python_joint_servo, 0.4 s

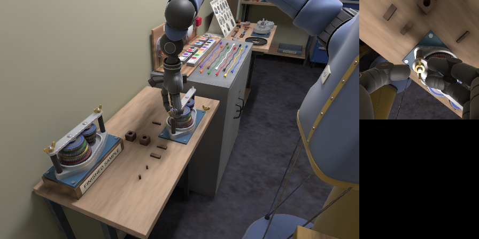R joints 119 23 -115 119 -66 17 -114, 638 -36 128, 0 0 -100, 46 -89 0, 23, tips 0 -24 157, 15 21 159, -15 21 160. Torso joints 644. Base. Camera 468 725 656, 15 -80 -58, -98 -19 0
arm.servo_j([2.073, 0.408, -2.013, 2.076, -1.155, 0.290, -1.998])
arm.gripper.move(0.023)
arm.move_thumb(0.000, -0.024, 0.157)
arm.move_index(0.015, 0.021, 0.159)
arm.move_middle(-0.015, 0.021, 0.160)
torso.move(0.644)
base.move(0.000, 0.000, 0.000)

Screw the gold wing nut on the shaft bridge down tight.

arm.servo_j([2.076, 0.405, -2.025, 2.082, -1.143, 0.277, -2.061])
arm.gripper.move(0.024)
arm.move_thumb(0.000, -0.024, 0.159)
arm.move_index(0.015, 0.023, 0.160)
arm.move_middle(-0.015, 0.023, 0.161)
